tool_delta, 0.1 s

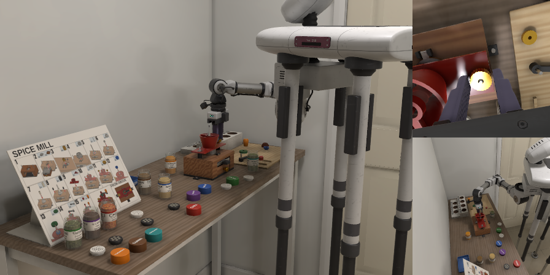R 50 485 2043, 0 100 1, 49 -1 87, 32. Base. Camera 620, 0 23 97, 100 0 0

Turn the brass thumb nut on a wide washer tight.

R500500500500500499468
